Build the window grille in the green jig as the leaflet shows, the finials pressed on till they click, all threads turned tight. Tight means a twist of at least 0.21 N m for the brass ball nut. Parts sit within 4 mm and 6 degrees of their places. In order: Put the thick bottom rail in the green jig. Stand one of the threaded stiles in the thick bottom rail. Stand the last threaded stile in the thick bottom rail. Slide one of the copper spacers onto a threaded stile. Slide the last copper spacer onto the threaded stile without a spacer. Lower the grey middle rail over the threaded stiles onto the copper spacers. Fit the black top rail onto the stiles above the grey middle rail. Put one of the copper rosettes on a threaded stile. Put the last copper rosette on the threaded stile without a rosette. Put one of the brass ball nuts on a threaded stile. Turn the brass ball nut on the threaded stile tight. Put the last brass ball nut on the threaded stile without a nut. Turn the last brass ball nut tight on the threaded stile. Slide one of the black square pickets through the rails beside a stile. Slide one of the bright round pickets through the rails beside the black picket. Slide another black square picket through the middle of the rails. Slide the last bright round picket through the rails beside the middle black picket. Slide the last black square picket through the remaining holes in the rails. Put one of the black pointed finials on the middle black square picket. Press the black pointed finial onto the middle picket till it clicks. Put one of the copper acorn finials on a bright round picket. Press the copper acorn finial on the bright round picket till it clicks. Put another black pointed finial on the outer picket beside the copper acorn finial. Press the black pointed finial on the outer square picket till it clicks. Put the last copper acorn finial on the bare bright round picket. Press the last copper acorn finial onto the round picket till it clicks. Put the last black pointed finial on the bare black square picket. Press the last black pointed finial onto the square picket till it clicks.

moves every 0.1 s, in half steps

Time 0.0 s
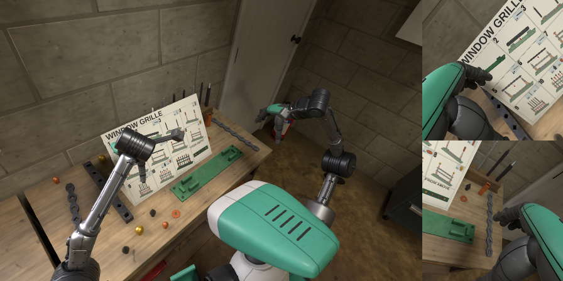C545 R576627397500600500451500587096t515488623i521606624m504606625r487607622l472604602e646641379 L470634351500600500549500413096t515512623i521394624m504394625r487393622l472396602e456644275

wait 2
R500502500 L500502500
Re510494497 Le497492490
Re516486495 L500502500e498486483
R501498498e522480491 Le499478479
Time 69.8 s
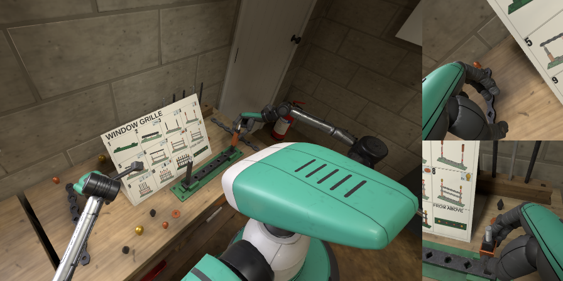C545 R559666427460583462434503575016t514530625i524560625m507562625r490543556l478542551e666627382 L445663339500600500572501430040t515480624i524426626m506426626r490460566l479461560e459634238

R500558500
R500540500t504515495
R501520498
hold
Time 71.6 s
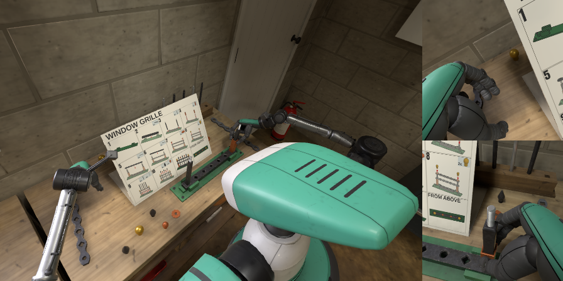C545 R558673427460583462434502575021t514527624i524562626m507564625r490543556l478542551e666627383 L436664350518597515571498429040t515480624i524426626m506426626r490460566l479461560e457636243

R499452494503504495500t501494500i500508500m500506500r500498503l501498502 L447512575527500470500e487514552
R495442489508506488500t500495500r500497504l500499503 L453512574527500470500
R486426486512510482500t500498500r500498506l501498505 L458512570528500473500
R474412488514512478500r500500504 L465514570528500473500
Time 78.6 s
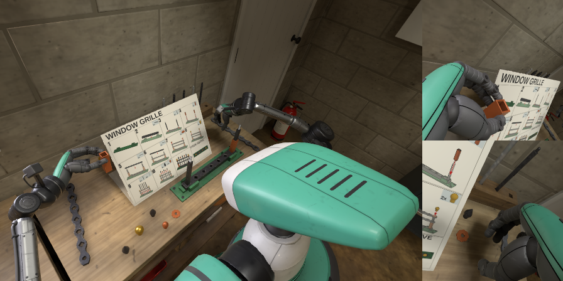C545 R540663437497600499456500590032t515523624i524570626m507570625r490540566l479539559e635639411 L445639358580526555557499418017t515471624i524439625m507439625r490457556l478458551e459652242

L593462483e513478451
L597464492501504498500e512476460
L598470501
L598472508500504500500
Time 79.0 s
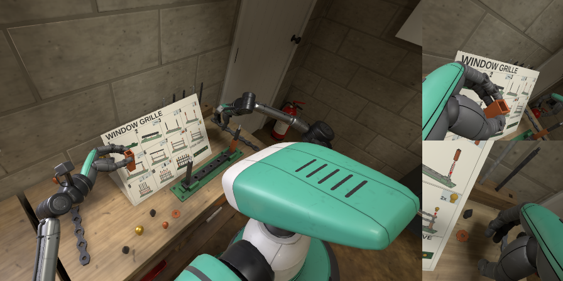C545 R540663438497600499456500590032t515523624i524570626m507570625r490540566l479539559e635639411 L465633357581526553555498417017t515471624i524439625m507439625r490457556l478458551e462647234

L598478515i498508498m499506498
L601480522
L599482528
L599484532502500501500
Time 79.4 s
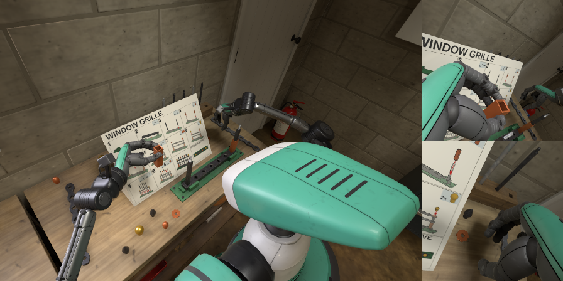C545 R540663438497600499456500590032t515523624i524570626m507570625r490540566l479539559e635639411 L486629362581526552555498416017t515471624i523439626m506439625r490457556l478458551e461645235

L594490539
L591496544
L579500543
L566502542501498498500
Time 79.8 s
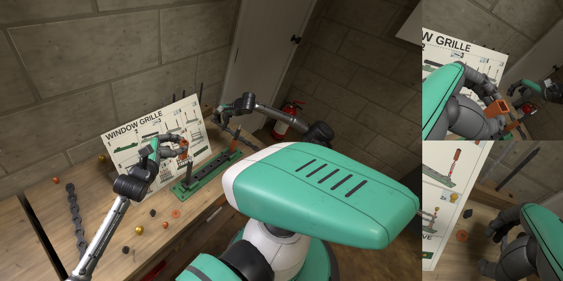C545 R540663438497600499456500590032t515523624i524570626m507570625r490540566l479539559e635639411 L503629371581526553555499416017t515471624i523439626m506439626r490457556l478458551e457645246

L547504534e489500548
L532506524
L514504512
hold
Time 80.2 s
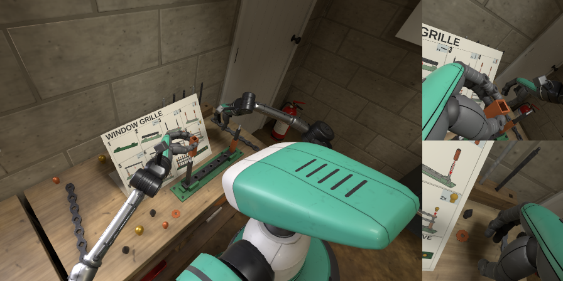C545 R540663438497600499456500590032t515523624i524570626m507570625r490540566l479539559e635639411 L509630375580526554556499417017t515471624i523439626m506439626r490457556l478458551e456645254

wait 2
L500498500
hold
L501500498
L499504497502498501500
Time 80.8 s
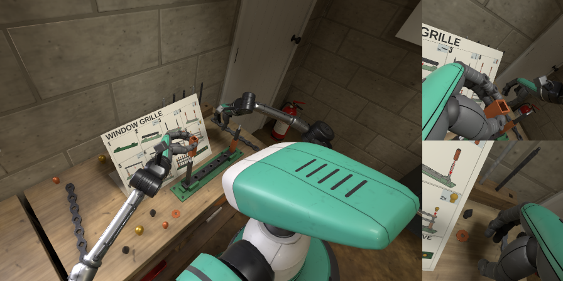C545 R540663438497600499456500590032t515523624i524570626m507570625r490540566l479539559e635639411 L509630375580526554556499417017t515471624i523439626m506439626r490457556l478458551e456645254

L499506497
L499504497503498499500
L498506499503498499500
L500508500t501487497i499509497m500505498
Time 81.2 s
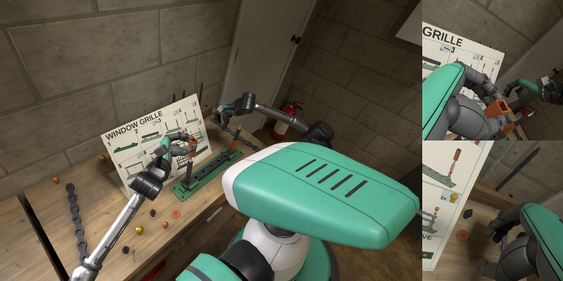C545 R540663438497600499456500590032t515523624i524570626m507570625r490540566l479539559e635639411 L508632375579525556557501418017t515471624i523439626m506439626r490457556l478458551e456646253

L500510500
L501508498
L501510498
L500510500
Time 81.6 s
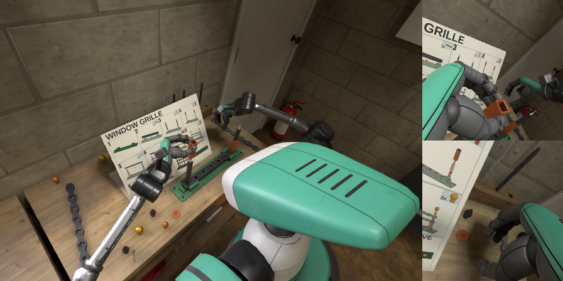C545 R540663438497600499456500590032t515523624i524570626m507570625r490540566l479539559e635639411 L508634375579525556557501418017t514471624i523439625m506439626r490457556l478458551e456647252

L500510500
L500510500
L500510500
L500508500
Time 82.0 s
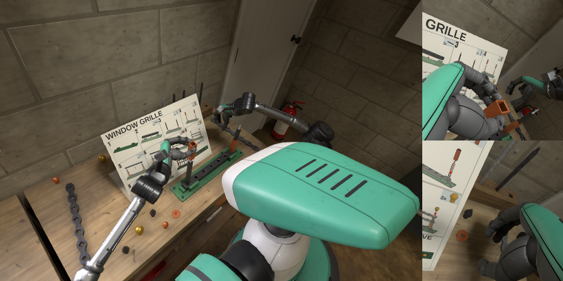C545 R540663438497600499456500590032t515523624i524570626m507570625r490540566l479539559e635639411 L508636375579525556557501418017t514471624i523439625m506439626r490457556l478458551e456648252

L500508500
L501510498
L501510498
L500510500
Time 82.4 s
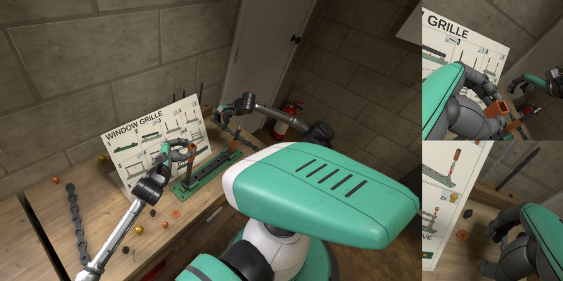C545 R540663438497600499456500590032t515523624i524570626m507570625r490540566l479539559e635639411 L508638375579525556557501418017t514471624i523439625m506439626r490457556l478458551e457649251

L500510500
L500510500
L501510498
L500510500
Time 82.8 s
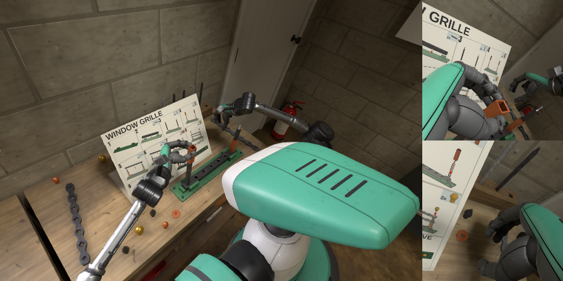C545 R540663438497600499456500590032t515523624i524570626m507570625r490540566l479539559e635639411 L508641375579525556557501418017t514471624i523439625m506439626r490457556l478458551e457650251

L500508500
hold
hold
hold
L501520498t503487497i499509497
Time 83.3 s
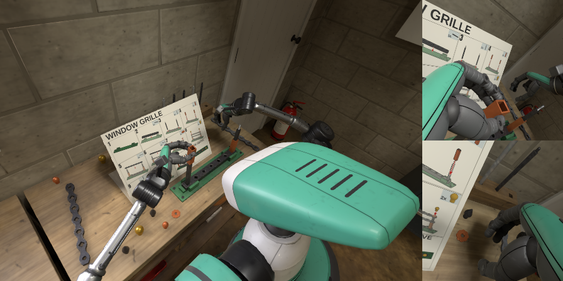C545 R540663438497600499456500590032t515523624i524570626m507570625r490540566l479539559e635639411 L508642375579525556557501418017t514471624i523439625m506439626r490457556l478458551e457651251

L501544498
L501564498e506522487
L498572499e508526488
L500578500501500498500e511532491
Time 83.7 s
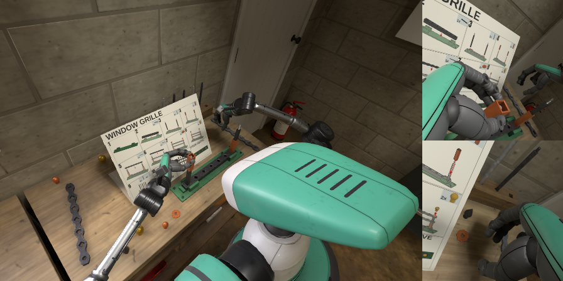C545 R540663438497600499456500590032t515523624i524570626m507570625r490540566l479539559e635639411 L508654375579525556557501418017t515471624i524439625m506439626r490457556l478458551e458655249

L501578498e513534492
L501576498e514532493
L501572498e513532494
L501556498e511524498
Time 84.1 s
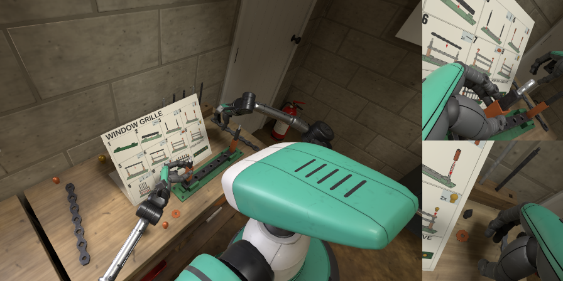C545 R540663438497600499456500590032t515523624i524570626m507570625r490540566l479539559e635639411 L508669375580524556557501418017t515471624i524439625m506439626r490457556l478458551e461662247

L501540498e508518498
L500518500e504508501
Le502504501
hold
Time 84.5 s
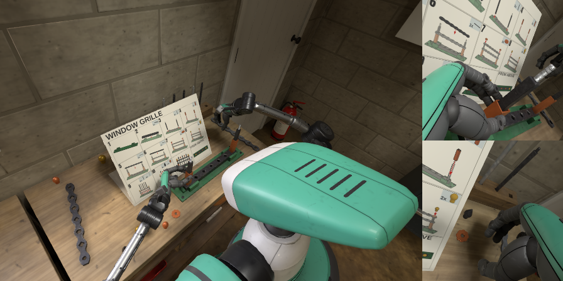C545 R540663438497600499456500590032t515523624i524570626m507570625r490540566l479539559e635639411 L508675375580524556557501418017t515471624i524439625m506439626r490457556l478458551e462664247

hold
hold
hold
R507500507500508500500t500497500i500503500m500504500 Lt501493498i499505498m500502499
R517502518500516500500 Lt501500500i500501500m500501500
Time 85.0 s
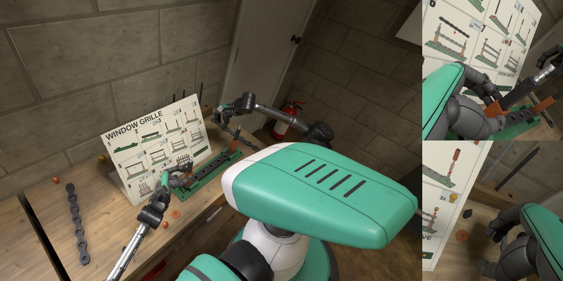C545 R540663438497600499458500591033t515523624i524571626m507571625r490540566l479539559e635639411 L508675375580524556557501418017t515471624i524439625m506439626r490457556l478458551e462664247

R533510537500524500500t500497500 L500496500t500501500i500499500m500499500
R548518551498530499500 L498494499t500501500i500498500m500498500
R555524558497534501500 L491486492496496507500t500502500i500497500m500497500e494480491
R552528556497536501500 L481480485491494513500t500503500i500497500m500497500e492466483
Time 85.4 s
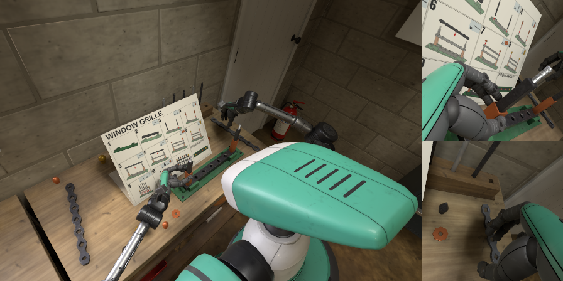C545 R549667448497600498477501597039t515520624i524573626m507574625r490540566l479539559e639639409 L508674374579526556558501418022t515473624i524437625m506437626r490457556l478458551e462663246

R544530549498536499500 L476476482490494515500t500508500i500491500m500491500r500502504l500501503e493464478
R539528543498536499500 L475478481488492514500i500490500m500490500r500501503e496470478
R532530536500536500500 L465482477488486514500t500504500r500502507l501502506e499472473
R526528529501538498500 L454480472487480516500i500497500r500501504
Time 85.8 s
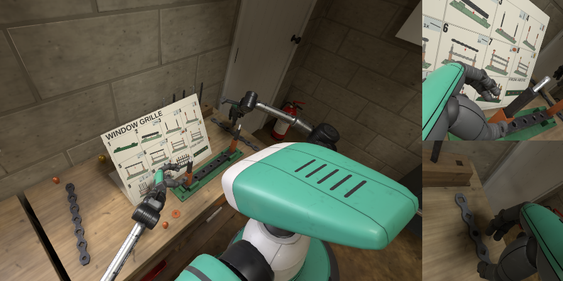C545 R557673457496600497503503600039t515520624i524573626m507574625r490540566l479539559e640639408 L501670370571538559564501423039t514480624i524427626m506427626r490458560l478460554e461656241

R520528521501538498500 L433478463484476516500r500500504l500500503
R518528517500536500500 L417478454480474516500r500500502l500500502
R516530516500536500500 L411480450479472517500r500500502l500500502
R516530513499536497500 L411482450477472516500
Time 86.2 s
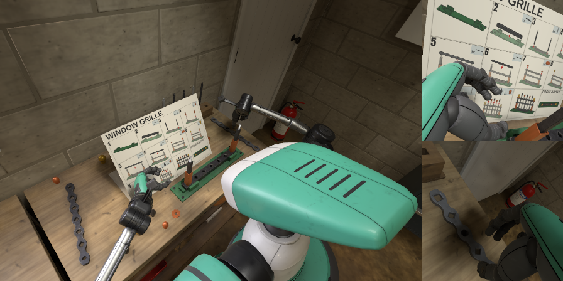C545 R561679461496600498530503595039t515520624i524573626m507574625r490540566l479539559e636642410 L485666361554554565577500436040t514480624i524426626m506426626r490459564l478460558e463646231

R515532510501536498500 L413488454476472515500r500501502
R513534509501536498500 L415492458477472513500
R513532506500534500500 L423496461477470513500
R513528506500528500500 L426500463476470511500
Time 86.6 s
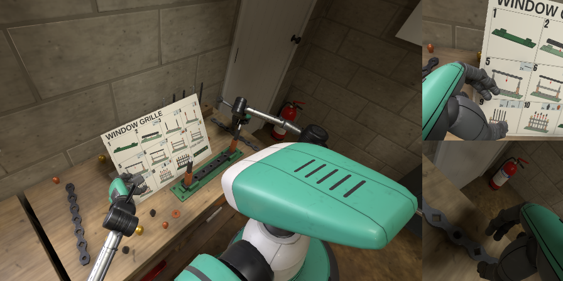C545 R564686463496600499554503584039t515520624i524573626m507574625r490540566l479539559e632645411 L466665352534569564589499454040t514480624i524426626m506426626r490460566l478460559e466640225

R509520504501522498500 L431504466474470509500
R505512503499514497500 L436508469474470509500
R502506501498508499500 L440514474476470508500
L442516476475470505500
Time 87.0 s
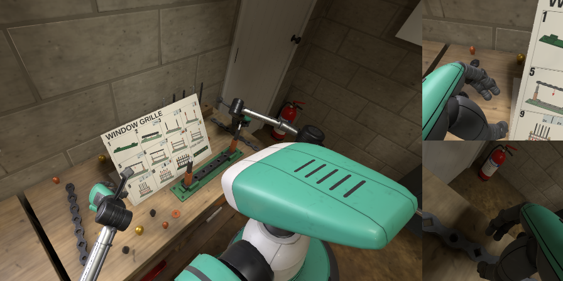C545 R565690464497600499563503578039t515520624i524573626m507574625r490540566l479539559e630646412 L452667345516581556597498475040t514480624i524426626m506426626r490460566l478460559e465641227

L445520478475470505500
L448522480475468505500e482508538
L451526484474468502500
L451526484474468502500
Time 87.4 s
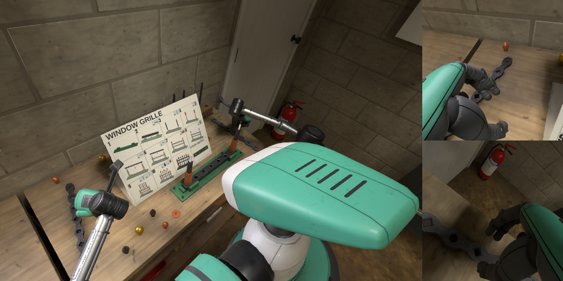C545 R565689464497600499563503577039t515520624i524573626m507574625r490540566l479539559e630646412 L440671340503590543600498498040t514480624i524426626m506426626r490460566l478460559e461642234

L452530485476470501500
L453532488477468499500
L455534489475468498500
L456534490476468496500
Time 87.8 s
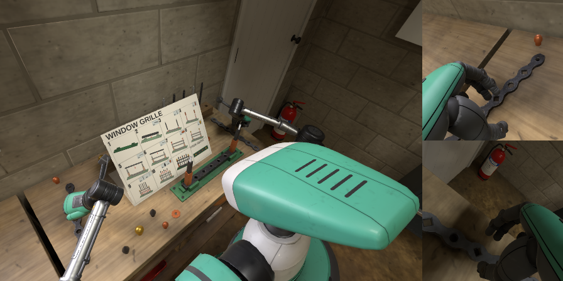C545 R565690464497600499563503577039t515520624i524573626m507574625r490540566l479539559e630646412 L430678336496597526598498521040t514480624i524426626m506426626r490460566l478460559e458646245

L457534493476468496500
L457536493477468494500
L461534493478472493500
L468528493481474492500
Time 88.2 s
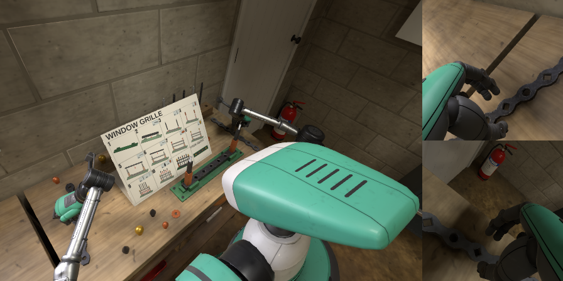C545 R565690464497600499563503577039t515520624i524573626m507574625r490540566l479539559e630646412 L421686334497600509591499542040t514480624i524426626m506426626r490460566l478460559e456649256

L481518497486480496500
L491510499491486496500
hold
L500500500498498499500
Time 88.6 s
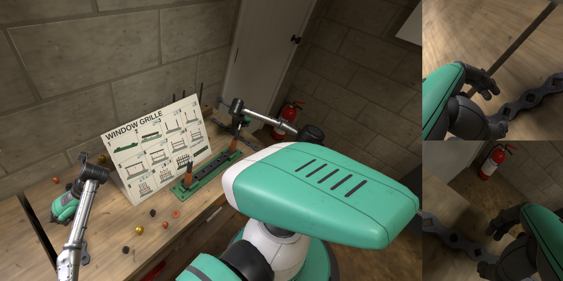C545 R565690464497600499563503577039t515520624i524573626m507574625r490540566l479539559e630646412 L418688333500600501585499552040t514480624i524426626m506426626r490460566l478460559e456650263

hold
hold
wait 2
L498500499
Le498492499
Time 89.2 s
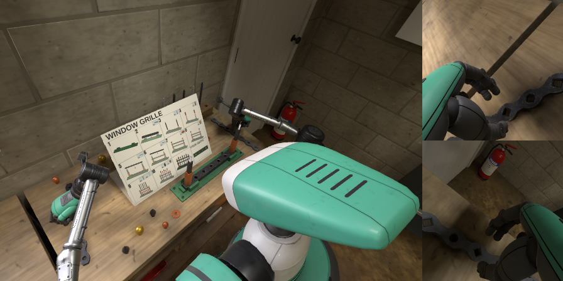C545 R566690464497600499563503577039t515520624i524573626m507574625r490540566l479539559e630646412 L418688333500600501585500552040t514480624i524426626m506426626r490460566l478460559e456650263

hold
hold
hold
R498514499506500499500
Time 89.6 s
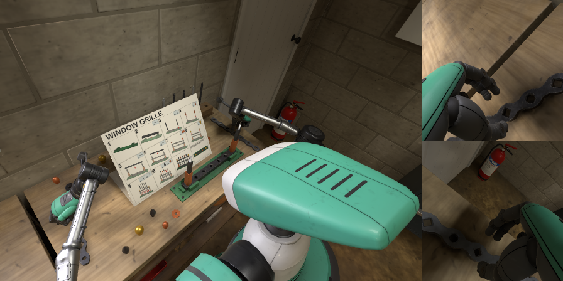C545 R565690464497600499563502577039t515520624i524573626m507574625r490540566l479539559e630646412 L418688333500600501585500552040t514480624i524426626m506426626r490460566l478460559e455649263

R498530499508500498500
R498538499
R500534500
R500520500
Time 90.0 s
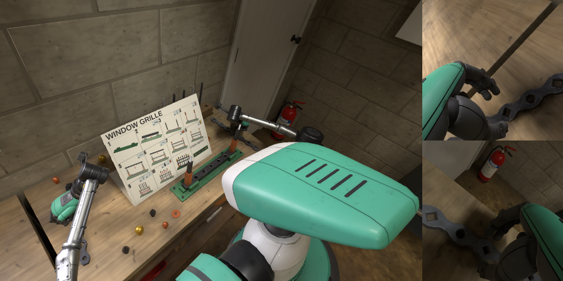C545 R565697464498600503563500577039t515520624i524573626m507574625r490540566l479539559e630648412 L418688333500600501585500552040t514480624i524426626m506426626r490460566l478460559e455649263

hold
hold
hold
R500502500
R500506500 L500500500
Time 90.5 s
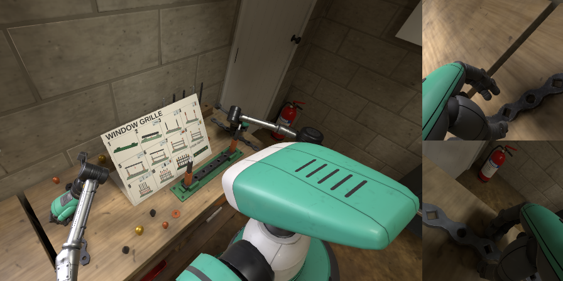C545 R565698464498600503563499577039t515520624i524573626m507574625r490540566l479539559e630648412 L418688333500600501585500552040t514480624i524426626m506426626r490460566l478460559e455649263

R500508500
R500500500
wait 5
Rt501501500i500499500
Rt500506500i500494500m500495500
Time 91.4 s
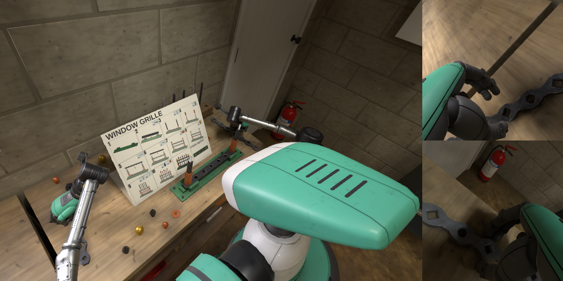C545 R565698464498600502563500577039t515520624i524573626m507574625r490540566l479539559e630648412 L418688333500600501585500552040t514480624i524426626m506426626r490460566l478460559e455649263

hold
Ri500494500m500495500
Rt500505500i500494500m500495500
Rt500505500i500496500m500495500
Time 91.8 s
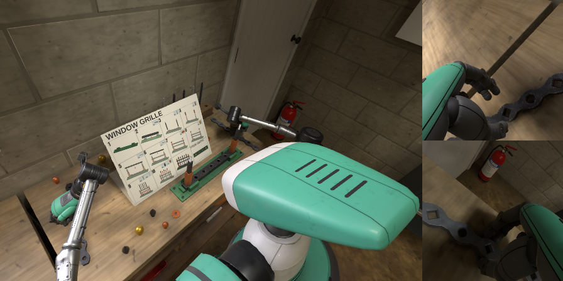C545 R565698464498600502563500577028t515525624i524567626m507569625r490540566l479539559e630648412 L418688333500600501585500552040t514480624i524426626m506426626r490460566l478460559e455649263

Rt500505500i499499500m500498500
Rt501507498i499494498m499497499
Rt502520493i498488496m499491496r500500498l500500498
Rt503532487i497482493m499485493r500500497
Rt504534486i497481493m499484493l501500497
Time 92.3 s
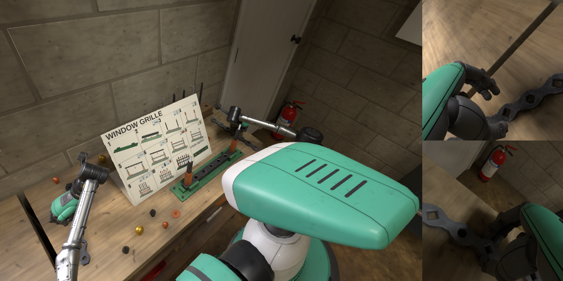C545 R565698464498600502563500577022t515528624i524565625m506565625r490540564l479539558e630648412 L418689333500600501585500552040t514480624i524426626m506426626r490460566l478460559e455649263

Rr500500497
Rr500500497l501500498
Rl500500498
Rr500500497l500500498
hold
Rr500501497l500501498
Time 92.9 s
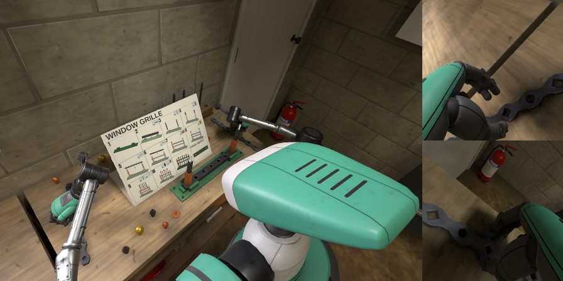C545 R565698464498600502563500577021t515528624i524564625m505565625r490540559l479540553e630648412 L418688333500600501585500552040t514480624i524426626m506426626r490460566l478460559e455649263

hold
R503500499
Rt503533486r500501498l500501498
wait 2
Rr499501499l501498504
hold
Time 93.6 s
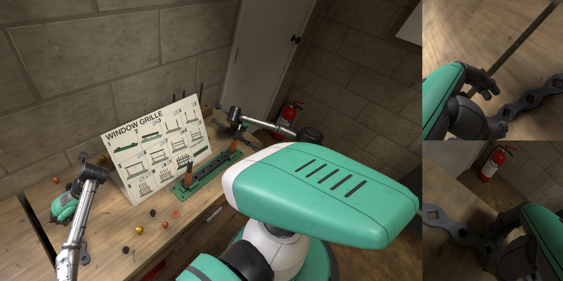C545 R565698464498600503563500577021t515528624i524564625m505565625r490542556l478541552e630648412 L418689333500600501585500552040t514480624i524426626m506426626r490460566l478460559e455649263

hold
Rl502498503
hold
Rl502498503
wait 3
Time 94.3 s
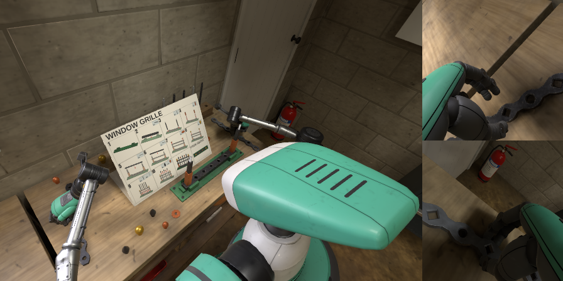C545 R565698464498600503563500577021t515528624i524564625m505565625r490542556l480537558e630648412 L418689333500600501585500552040t514480624i524426626m506426626r490460566l478460559e455649263

R500486500
R500472500
R500464500
R501464498
